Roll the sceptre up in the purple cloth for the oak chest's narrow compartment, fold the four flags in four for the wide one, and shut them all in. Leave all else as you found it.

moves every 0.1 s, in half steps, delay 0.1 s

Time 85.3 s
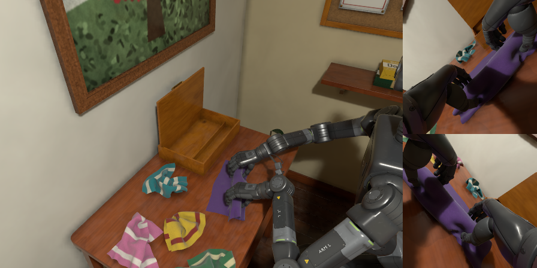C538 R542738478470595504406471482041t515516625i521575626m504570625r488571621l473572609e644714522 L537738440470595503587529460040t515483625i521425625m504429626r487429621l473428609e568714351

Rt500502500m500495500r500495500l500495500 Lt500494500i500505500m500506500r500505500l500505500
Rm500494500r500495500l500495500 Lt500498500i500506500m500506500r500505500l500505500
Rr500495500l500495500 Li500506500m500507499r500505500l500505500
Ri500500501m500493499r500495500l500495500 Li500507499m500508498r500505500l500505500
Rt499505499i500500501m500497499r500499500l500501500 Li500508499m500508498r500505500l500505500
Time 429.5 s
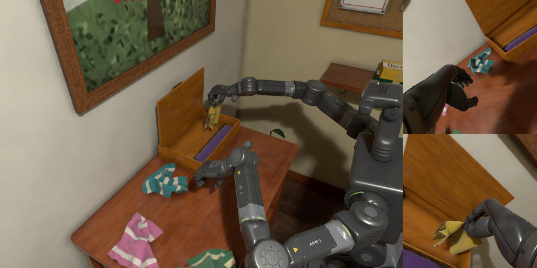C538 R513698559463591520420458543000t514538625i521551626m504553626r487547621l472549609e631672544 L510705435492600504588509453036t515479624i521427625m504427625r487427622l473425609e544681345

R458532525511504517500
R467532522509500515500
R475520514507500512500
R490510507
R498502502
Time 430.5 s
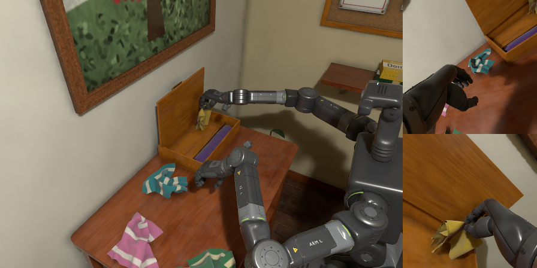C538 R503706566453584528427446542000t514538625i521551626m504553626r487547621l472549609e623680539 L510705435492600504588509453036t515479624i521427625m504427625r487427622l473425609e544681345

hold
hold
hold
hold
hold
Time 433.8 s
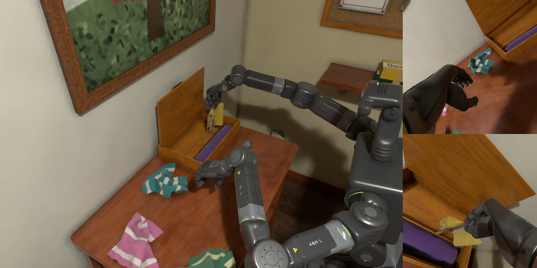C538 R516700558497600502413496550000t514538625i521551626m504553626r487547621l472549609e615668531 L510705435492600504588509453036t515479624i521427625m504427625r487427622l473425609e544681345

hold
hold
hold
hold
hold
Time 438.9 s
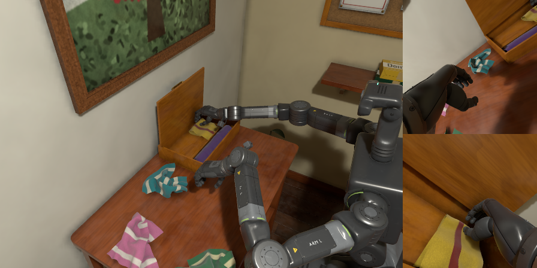C538 R498732568452584525425446539015t515532624i521562625m504562625r487562622l472564609e617693533 L510705435492600504588509453036t515479624i521427625m504427625r487427622l473425609e544681345

R506460498504502508500
R508458495502500502500
R511458489498498496500
R515460485496496492500
R515466479495496492500
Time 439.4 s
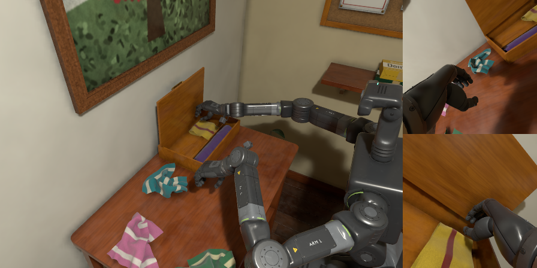C538 R500722567449582527428442538015t515532624i521562625m504562625r487562622l472564609e620691537 L510705435492600504588509453036t515479624i521427625m504427625r487427622l473425609e544681345

R517468477495496490500e509464509
R518468475495496490500e509462509
R519466477495496490500
R519468477495496488500
R517466477495494490500
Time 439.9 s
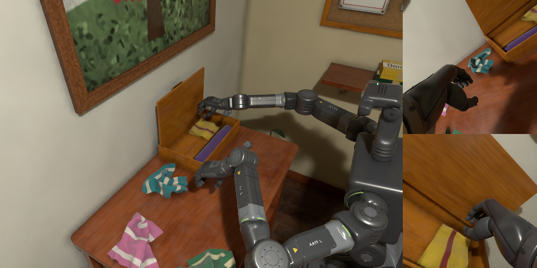C538 R504714561456587522421451538015t515532624i521562625m504562625r487562622l472564609e624682540 L510705435492600504588509453036t515479624i521427625m504427625r487427622l473425609e544681345

R515474481495496492500
R513480487496498494500
R507490490
hold
hold
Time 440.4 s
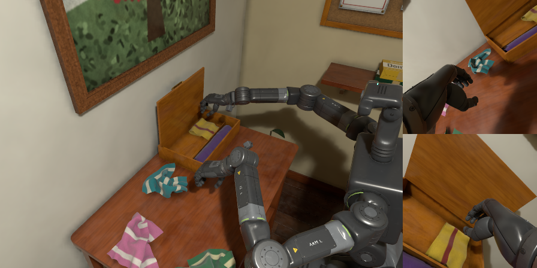C538 R507709557461590518417457537015t515532624i521562625m504562625r487562622l472564609e625677541 L510705435492600504588509453036t515479624i521427625m504427625r487427622l473425609e544681345

hold
R502500496504504500500
R502502494510508501500
R501506488518514501500
R501506486522520501500
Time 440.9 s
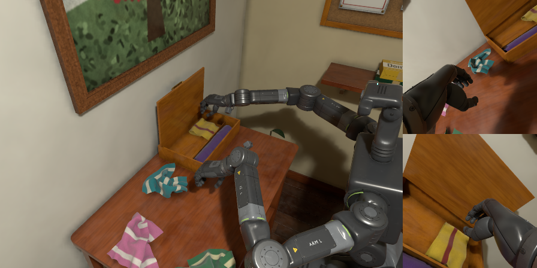C538 R507710556462589523419455538015t515532624i521562625m504562625r487562622l472564609e625677540 L510705435492600504588509453036t515479624i521427625m504427625r487427622l473425609e544681345

R501508482524522501500
R501508482524522501500
R499510484524522501500
R499508484524520501500e466504470
R499508484524522501500
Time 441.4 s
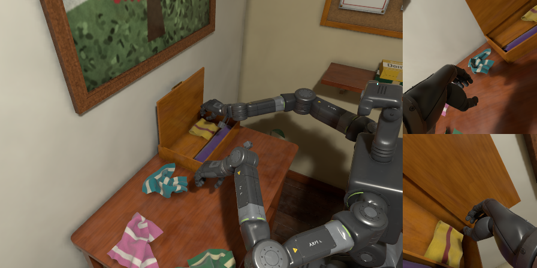C538 R506712553468581549428446543015t515532624i521562625m504562625r487562622l472564609e619679536 L510705435492600504588509453036t515479624i521427625m504427625r487427622l473425609e544681345

R501506486524522501500
R501512484524522499500
R499510486524522501500
R499510486524522501500
R501510486524520501500
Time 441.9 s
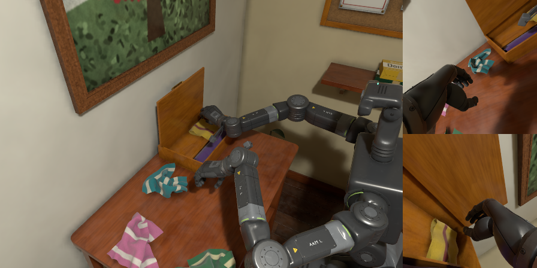C538 R506714550479568570437435543015t515532624i521562625m504562625r487562622l472564609e610682526 L510705435492600504588509453036t515479624i521427625m504427625r487427622l473425609e544681345

R501510486524520501500
R501510488524522501500
R499506490520518501500
R501504490514512501500
R502500496508506500500
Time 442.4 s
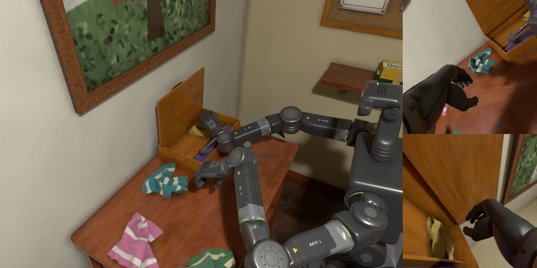C538 R506717547492552585445427540015t515532624i521562625m504562625r487562622l472564609e600689512 L510705435492600504588509453036t515479624i521427625m504427625r487427622l473425609e544681345

R504500500
hold
hold
hold
hold
R506498504492498500500t500494500i500506500m500505500r500506500l500506500
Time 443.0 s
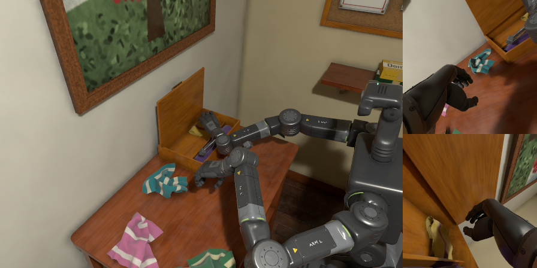C538 R506717547493550586445426539015t515532624i521562625m504562625r487562622l472564609e599690510 L510705435492600504588509453036t515479624i521427625m504427625r487427622l473425609e544681345

R507500508486494497500t500489500i500510500m500510500r500510500l500510500
R509500515478488495500t500490500r500510500l500510500
R509502517472486494500e525476546
R511502519468484494500
R511502519468484494500
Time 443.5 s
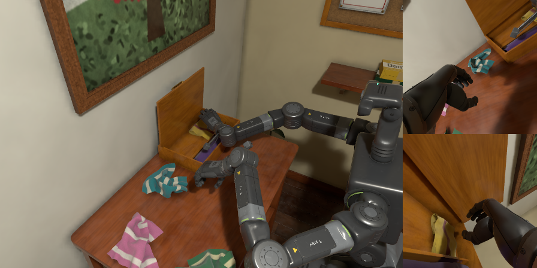C538 R507718549488565575439435546035t515522624i521571625m504572625r487573622l472574609e603686518 L510705435492600504588509453036t515479624i521427625m504427625r487427622l473425609e544681345

R509502519468484494500
R509502519468484494500
R509504521468484494500
R511504521468484494500
R511504519468484494500
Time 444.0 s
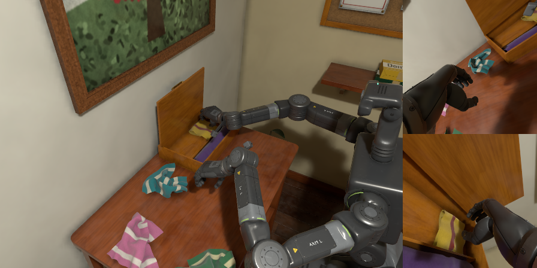C538 R508721553484584552429454552035t515521624i521572625m504572625r487573622l472575609e612683529 L510705435492600504588509453036t515479624i521427625m504427625r487427622l473425609e544681345

R509504519468484494500
R507504518468484494500
R507506516468484494500
R507506516468484494500
R507510516470486494500
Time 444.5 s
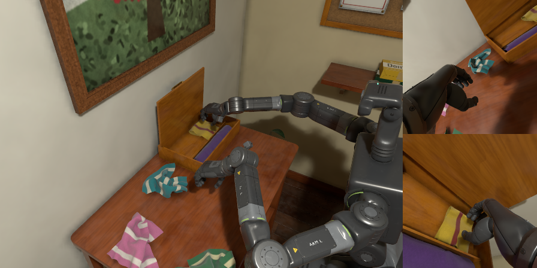C538 R510723557484596523419474552035t515521624i521572625m504572625r487573622l472575609e618683535 L510705435492600504588509453036t515479624i521427625m504427625r487427622l473425609e544681345

R507522516476490493500
R509536517485494491500
R507540512491498491500
R505532508494500494500
R504516502
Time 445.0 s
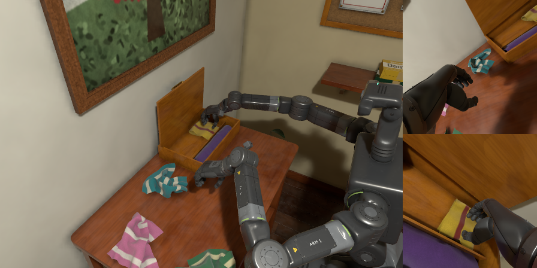C538 R511731560490599506414488550035t515521624i521572625m504572625r487573622l472575609e616686533 L510705435492600504588509453036t515479624i521427625m504427625r487427622l473425609e544681345

hold
hold
hold
R502502500
R502508498
R502514498500500498500e493500492
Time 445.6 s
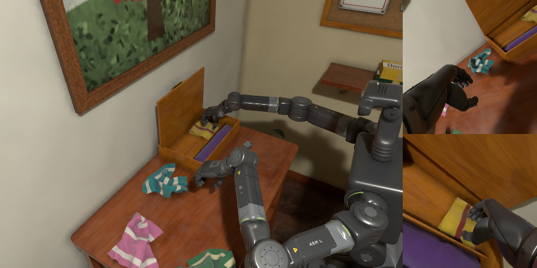C538 R512733561491599506414489550035t515521624i521572625m504572625r487573622l472575609e615687532 L510705435492600504588509453036t515479624i521427625m504427625r487427622l473425609e544681345

R502516500
R502516500498500500500
R502520498
R502514498
R502510498500500498500
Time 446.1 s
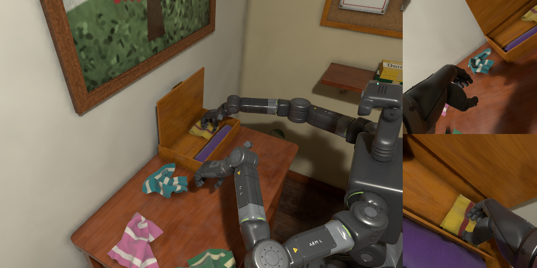C538 R511738560492600505414491550035t515521624i521572625m504572625r487573622l472575609e614689531 L510705435492600504588509453036t515479624i521427625m504427625r487427622l473425609e544681345

hold
hold
hold
Rt500503500i500497500m500498500r500496500l501497500
Rt500506500i500495500m500496500r500494500l501495500
Rl500495500
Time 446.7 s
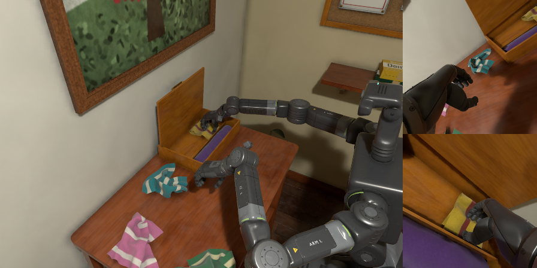C538 R511740560493600505414491550034t515522624i521571625m504572625r487572622l472574609e614689530 L510705435492600504588509453036t515479624i521427625m504427625r487427622l473425609e544681345

Rt500505500i500495500m500496500r500494500l500495500
Rt500504500i500495500m500496500r500494500l500495500
Rt500504500i500495500m500496500r500494500l500495500
Rt500504500i500495500m500496500r500494500l500495500
R502500500498500500500t500504500i500494500m500496501r500494500l500495500
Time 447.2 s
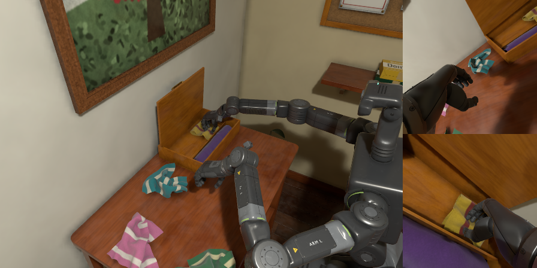C538 R511740560493600505414492550020t515529624i521564626m504565625r487563622l472566609e614689530 L510705435492600504588509453036t515479624i521427625m504427625r487427622l473425609e544681345

Rt500505500i500494500m500496501r500494500l500495500
Rt500506500i500493500m500495500r500494499l500495500
Rt500507499i500492499m500494499r500493499l500495500
R504500498500500498500t500503499i500492499m500494499r500494499l500495500
Ri500496499m500494500r501495500l500495500
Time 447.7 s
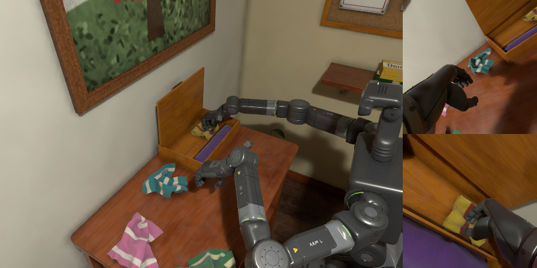C538 R511739560493600504414492550014t514531626i521560627m504560626r487554622l472558609e613689530 L510705435492600504588509453036t515479624i521427625m504427625r487427622l473425609e544681345

Rt501503499m500494500r501495500l500495500
Ri499497498m500494499l500494500
Rm500493499
Rm500493499
Rm500493499
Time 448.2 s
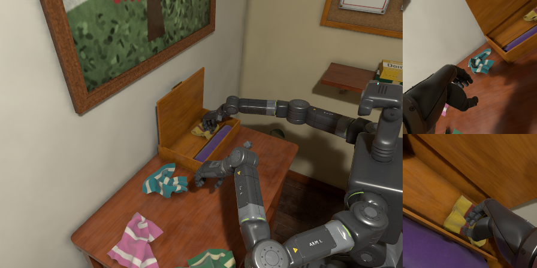C538 R511739560494600504414493550011t514530625i521558626m504554626r488547622l472550609e613689530 L510705435492600504588509453036t515479624i521427625m504427625r487427622l473425609e544681345

Rt501509498i500496499m500497498r500501500l501500500
Rt502518495i500492498m500496497
Rt503525492i499488496m501494496
R502498500t503525491i499488495
R502492500i499488495r500499500
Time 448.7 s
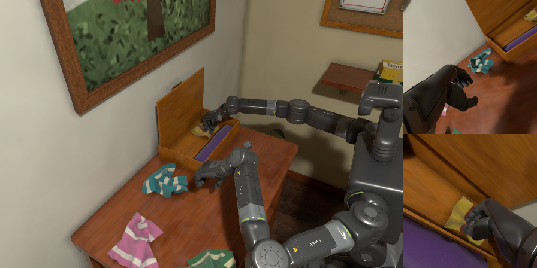C538 R511739560494600504414493550004t515535624i521556626m504552626r488548622l473550609e613689530 L510705435492600504588509453036t515479624i521427625m504427625r487427622l473425609e544681345

R502484500m500492496l500499500
R502472500
R500466500
R500464500
R500468500i500487495
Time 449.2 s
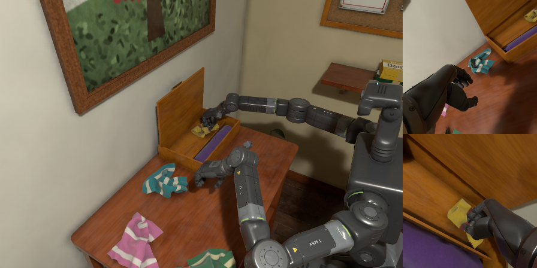C538 R511735561494600504414493550001t515537624i520556625m503552626r488548622l473549609e612687529 L510705435492600504588509453036t515479624i521427625m504427625r487427622l473425609e544681345

R498468502
R496466502
R498466502
R500472502
R500478502
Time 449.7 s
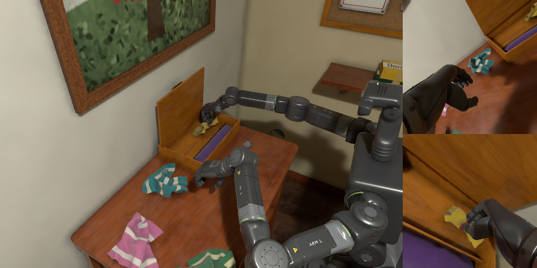C538 R510727561494600504414493550001t516537624i522555626m503552626r488548622l473549609e610683527 L510705435492600504588509453036t515479624i521427625m504427625r487427622l473425609e544681345

R502486502
hold
R504496498
hold
hold
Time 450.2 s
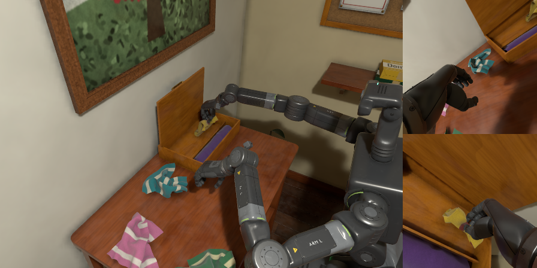C538 R509724562494600504414493550001t516537624i522555626m503552626r488548622l473549609e609681526 L510705435492600504588509453036t515479624i521427625m504427625r487427622l473425609e544681345

hold
R502490500500500502500
R502480500502500504500
R500466500504500504500
R500458502504500506500
R500452502504500508500
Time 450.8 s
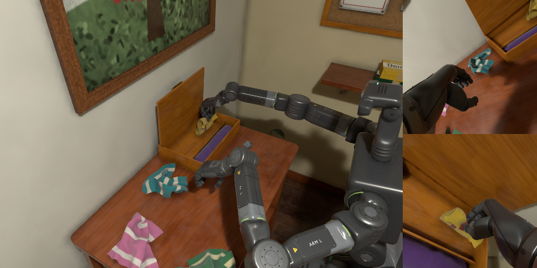C538 R508719562492599505414490550001t516537624i522555626m503552626r488548622l473549609e610680526 L510705435492600504588509453036t515479624i521427625m504427625r487427622l473425609e544681345

R502454502504500508500
R500454500504500506500
R502454500504500506500
R504454498
R506454498e496472492
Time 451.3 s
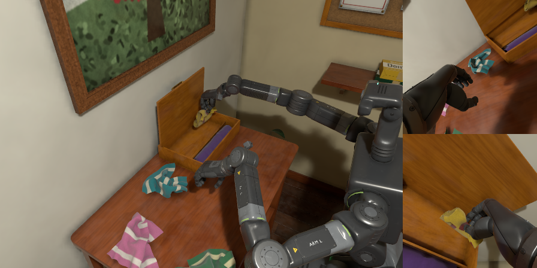C538 R508708562485599509415483549001t516537624i522555626m503552626r488548622l473549609e612676528 L510705435492600504588509453036t515479624i521427625m504427625r487427622l473425609e544681345

R506452496500500498500
R510454497498500498500
R510454495
R510456495498500498500
R512454493
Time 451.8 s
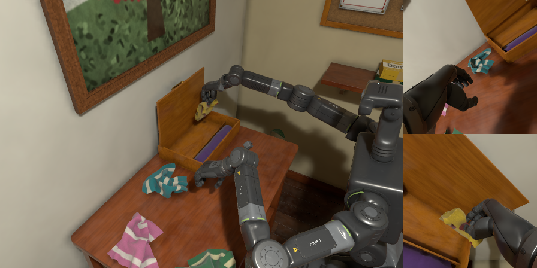C538 R509696562486599508414484549001t516537624i522555626m503552626r488548622l473549609e611669526 L510705435492600504588509453036t515479624i521427625m504427625r487427622l473425609e544681345

R514456493500500498500
R519456491500500498500
R521458489498500496500
R523458489
R525462487498500496500
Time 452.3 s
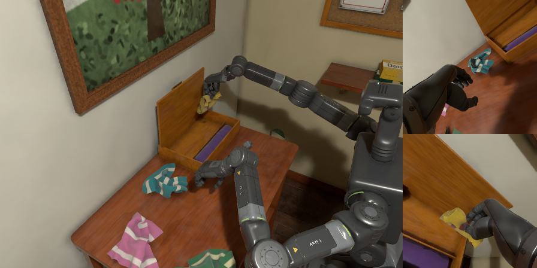C538 R512685560489599507414487549001t516537624i522555626m503552626r488548622l473549609e612663526 L510705435492600504588509453036t515479624i521427625m504427625r487427622l473425609e544681345

R527464488496500496500
R527464486496500496500
R527464486498500496500
R527464486498500496500
R523470489
